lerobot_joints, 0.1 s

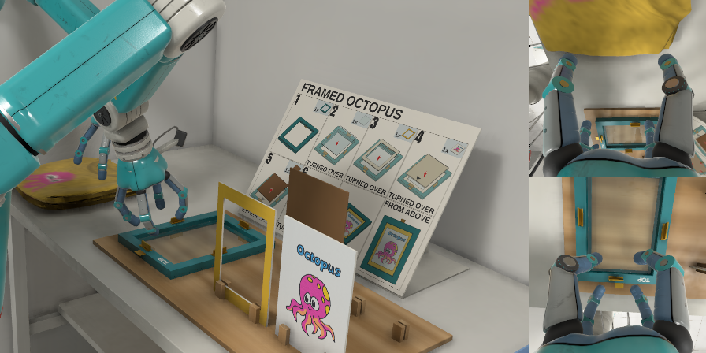R joints 133 32 -110 117 -87 51 51, 404 -19 840, 33 6 -94, -49 -84 -23, 60, tips 0 -36 123, 37 0 123, 0 37 123, -37 0 123. L joints 130 63 -118 119 -63 61 118, 408 203 865, 0 -1 -100, 60 80 0, 126, tips 0 72 123, 73 0 123, 0 -73 123, -73 0 123. Torso joints 285. Base. Camera -22 -1038 1300, 50 80 -33, 86 -51 7
{"right_j1.pos": 132.8, "right_j2.pos": 32.1, "right_j3.pos": -110.0, "right_j4.pos": 117.4, "right_j5.pos": -87.1, "right_j6.pos": 50.6, "right_j7.pos": 51.1, "right_grip.pos": 47, "right_thumb_x.pos": 0.0, "right_thumb_y.pos": -36.4, "right_thumb_z.pos": 122.8, "right_index_x.pos": 36.9, "right_index_y.pos": 0.0, "right_index_z.pos": 122.9, "right_middle_x.pos": 0.0, "right_middle_y.pos": 36.6, "right_middle_z.pos": 122.9, "right_ring_x.pos": -36.6, "right_ring_y.pos": 0.0, "right_ring_z.pos": 122.9, "left_j1.pos": 130.1, "left_j2.pos": 62.9, "left_j3.pos": -118.1, "left_j4.pos": 119.1, "left_j5.pos": -63.2, "left_j6.pos": 61.1, "left_j7.pos": 117.6, "left_grip.pos": 100, "left_thumb_x.pos": 0.0, "left_thumb_y.pos": 72.4, "left_thumb_z.pos": 122.9, "left_index_x.pos": 72.8, "left_index_y.pos": 0.0, "left_index_z.pos": 123.1, "left_middle_x.pos": 0.0, "left_middle_y.pos": -72.6, "left_middle_z.pos": 122.8, "left_ring_x.pos": -72.8, "left_ring_y.pos": 0.0, "left_ring_z.pos": 123.1, "t1.pos": 285.5, "forward.pos": 0.0, "left.pos": 0.0, "turn_left.pos": 0.0}

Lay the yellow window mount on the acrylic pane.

{"right_j1.pos": 133.5, "right_j2.pos": 33.2, "right_j3.pos": -109.1, "right_j4.pos": 117.1, "right_j5.pos": -85.1, "right_j6.pos": 51.5, "right_j7.pos": 49.2, "right_grip.pos": 47, "right_thumb_x.pos": 0.0, "right_thumb_y.pos": -37.2, "right_thumb_z.pos": 123.2, "right_index_x.pos": 37.4, "right_index_y.pos": 0.0, "right_index_z.pos": 122.9, "right_middle_x.pos": 0.0, "right_middle_y.pos": 36.3, "right_middle_z.pos": 122.9, "right_ring_x.pos": -37.3, "right_ring_y.pos": 0.0, "right_ring_z.pos": 123.1, "left_j1.pos": 130.0, "left_j2.pos": 62.8, "left_j3.pos": -118.1, "left_j4.pos": 119.1, "left_j5.pos": -63.2, "left_j6.pos": 61.1, "left_j7.pos": 117.6, "left_grip.pos": 100, "left_thumb_x.pos": 0.0, "left_thumb_y.pos": 72.5, "left_thumb_z.pos": 122.8, "left_index_x.pos": 72.8, "left_index_y.pos": 0.0, "left_index_z.pos": 123.1, "left_middle_x.pos": 0.0, "left_middle_y.pos": -73.5, "left_middle_z.pos": 122.7, "left_ring_x.pos": -72.8, "left_ring_y.pos": 0.0, "left_ring_z.pos": 123.1, "t1.pos": 285.4, "forward.pos": 0.0, "left.pos": 0.0, "turn_left.pos": 0.0}
